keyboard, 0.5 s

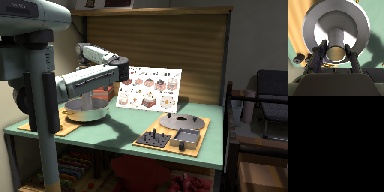R -325 322 1296, 0 100 2, 95 1 -30, 50. Base. Camera 1242, 0 25 97, 100 -1 0

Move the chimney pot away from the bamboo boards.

> d85 f1 s88 e12 x11
